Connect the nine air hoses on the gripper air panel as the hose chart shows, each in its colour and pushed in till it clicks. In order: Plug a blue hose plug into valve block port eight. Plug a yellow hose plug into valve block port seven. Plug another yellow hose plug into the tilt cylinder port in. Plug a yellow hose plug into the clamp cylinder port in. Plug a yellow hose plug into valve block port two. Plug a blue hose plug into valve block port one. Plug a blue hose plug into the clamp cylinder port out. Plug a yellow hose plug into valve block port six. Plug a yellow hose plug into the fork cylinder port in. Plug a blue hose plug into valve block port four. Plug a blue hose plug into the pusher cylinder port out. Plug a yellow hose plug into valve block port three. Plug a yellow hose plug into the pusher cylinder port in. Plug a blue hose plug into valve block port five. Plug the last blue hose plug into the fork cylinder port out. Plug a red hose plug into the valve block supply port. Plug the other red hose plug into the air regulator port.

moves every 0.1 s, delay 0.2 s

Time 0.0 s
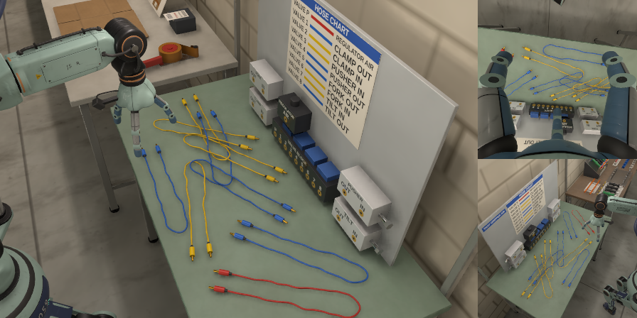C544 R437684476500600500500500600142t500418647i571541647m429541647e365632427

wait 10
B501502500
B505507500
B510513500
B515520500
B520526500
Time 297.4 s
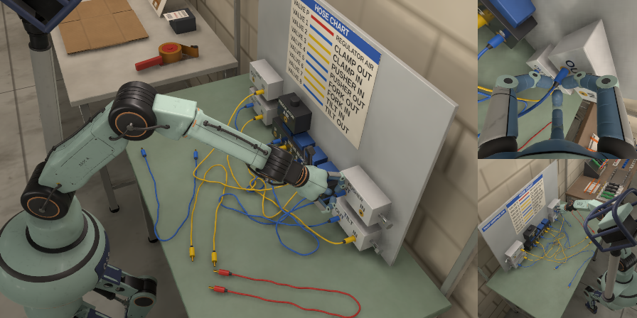C544 R563734464572567519555463425016t500483633i514508632m486508632e440654456

R476475493501503499500
R465477493504508499500
R457482493507513500500
R454490494509517500500
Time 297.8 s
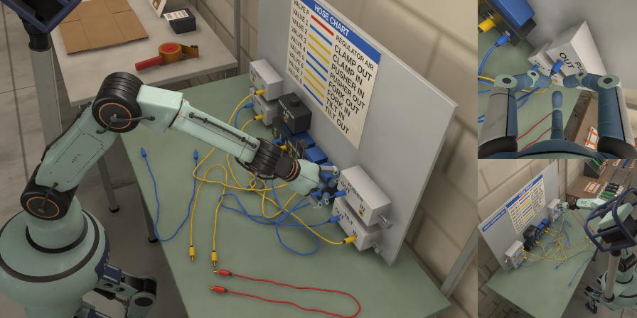C544 R557726462573566518553463424021t500481633i516509633m484509632e431647456

R453497495511520501500
R454504496512522501500
R455508496511522501500
R456512497510522502500
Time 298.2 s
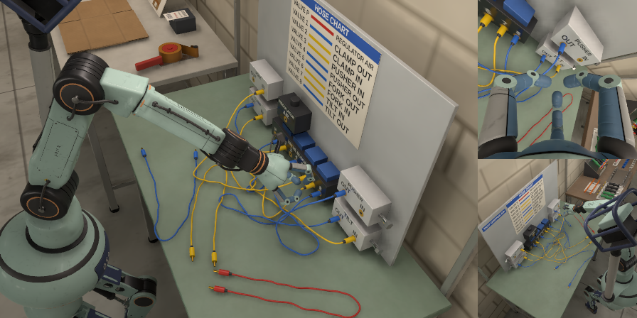C544 R536719459576564509532474409022t500481633i516510632m483509632e413636457

R457514497510522502500
R458516497509522502500
R459518496508523503500
R460520497507522504500
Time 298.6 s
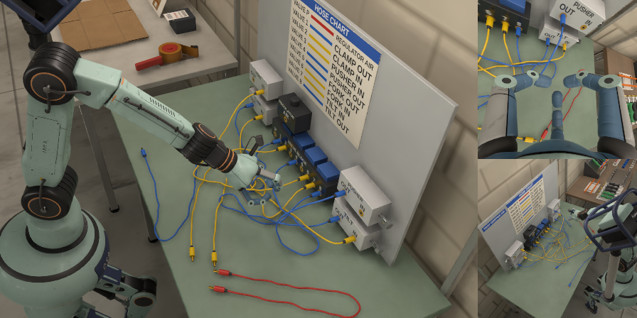C544 R518723457576565494501490400022t500481633i516510632m483509632e400631459

R460521497506522505500
R461522497505522506500
R461523498504522507500
R461525498503522508500
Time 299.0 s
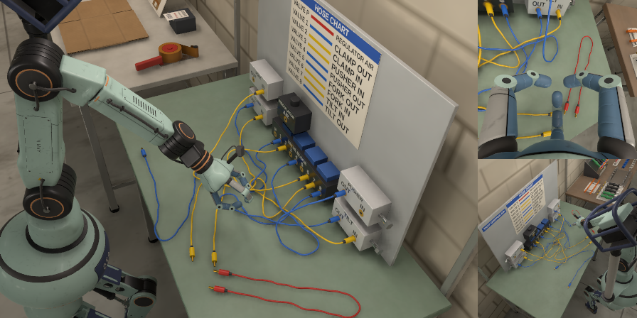C544 R500730455568570478468501405022t500481633i516510632m483509632e393629459

R462527497501522509500
R464529496499522510500
R467530496498520511500
R468534496497518513500
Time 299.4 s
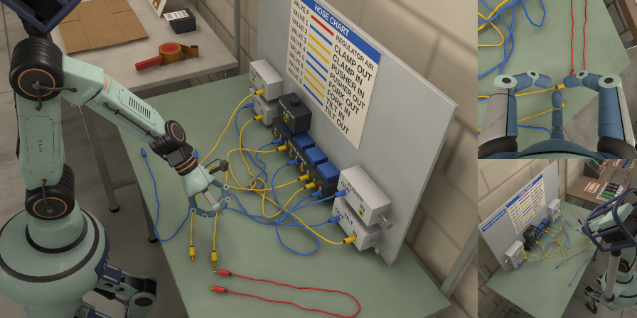C544 R483741453550578462440500420022t500481633i516510632m483509632e394629459

R472535495495516513500
R479532495495512512500
R485529495496507511500
R492523495497504508500
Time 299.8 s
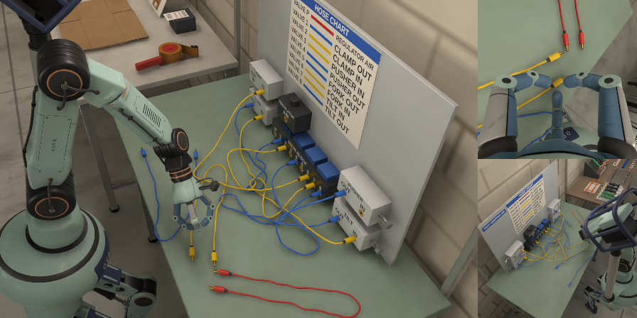C544 R468755451525582448422485440022t500481633i516510632m483509632e406633464

R496517495498502505500
R498511497499501503500
R500507499
R500503499500500501500
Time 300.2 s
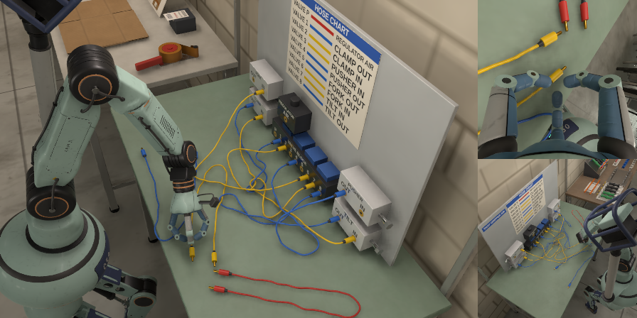C544 R463766448510581442420472447022t500481633i516510632m483509632e418639468

hold
R500500500
hold
hold
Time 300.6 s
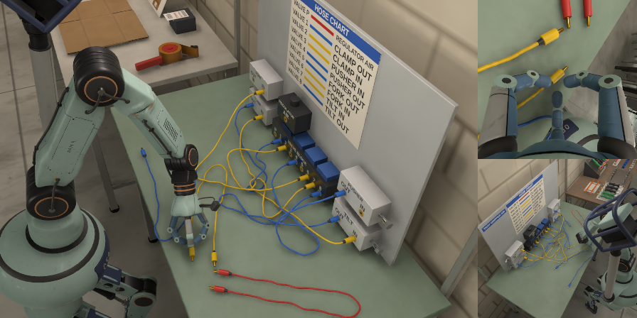C544 R463768448509581442420471447022t500481633i516510632m483509632e420640468

R501500502500501500500
R502500503500502500500
R502501501
R501503498
R501505497
R500505498
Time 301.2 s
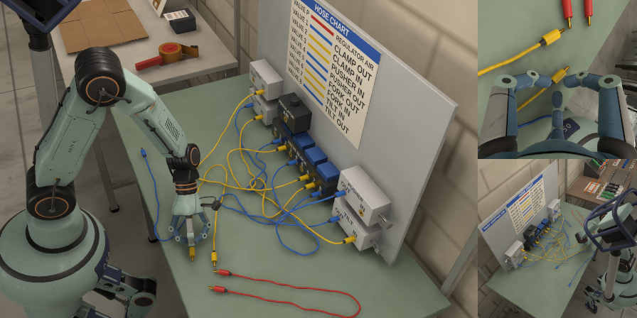C544 R464768448508581442419471449022t500481633i516510632m483509632e421641469

R500505499
R500506499
R500506499
R500506500
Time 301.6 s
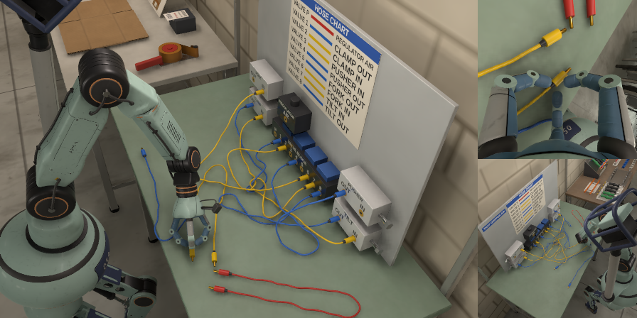C544 R464770448508581442419471448022t500481633i516510632m483509632e423642469

R500505500
R500505500
R500500500
hold
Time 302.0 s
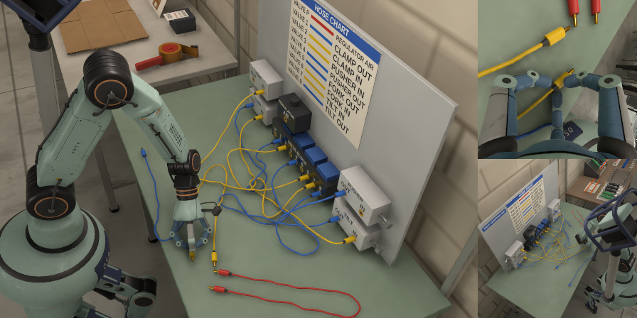C544 R464772447508581442419471449022t500481633i516510632m483509632e425643469

hold
hold
hold
hold
R499501500t500505500i496498500m504498500
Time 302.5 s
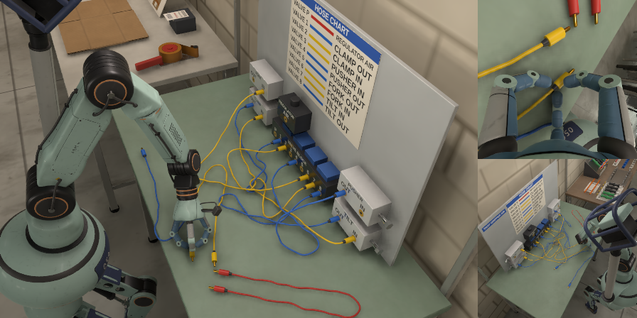C544 R464772447508581442419471448022t500481633i516510632m484509632e425643469

R499502500
Rt500505500i496498500m504498500
Rt500504500i496497500m504498500
Rt500504500i501500500m504498500
Rt500504500i501500500m504497500
